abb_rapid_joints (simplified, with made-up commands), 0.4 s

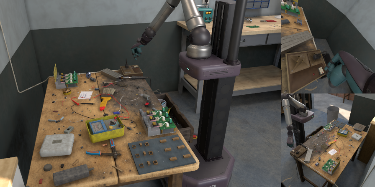R joints 88 48 27 104 -126 6 100, 315 -470 102, 0 0 -100, 64 -77 0, 0, tips 21 44 81, 17 49 125, 6 44 74, -10 40 66, -22 39 59. Torso joints 692. Base. Camera 722 1244 714, -22 -86 -46, -97 25 -1
MoveAbsJ [87.9,47.9,27.1,104.2,-126.1,5.8,99.6], v10, fine, tool0;
g_MoveTo 0.0;
Set_thumb [21.5,44.4,80.8];
Set_index [17.4,48.8,124.7];
Set_middle [5.9,43.6,74.2];
Set_ring [-10.1,40.0,66.0];
Set_little [-22.2,38.7,59.4];
Set_torso [691.7];
Set_base [0.0,0.0,0.0];

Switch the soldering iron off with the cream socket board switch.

MoveAbsJ [84.6,33.7,19.8,112.0,-120.4,-2.5,99.8], v200, fine, tool0;
Set_thumb [21.4,44.4,80.8];
Set_index [17.4,47.8,124.7];
Set_middle [5.7,43.7,74.6];
Set_ring [-10.1,40.0,65.9];
Set_little [-22.2,38.7,59.3];
Set_base [0.0,0.1,0.0];
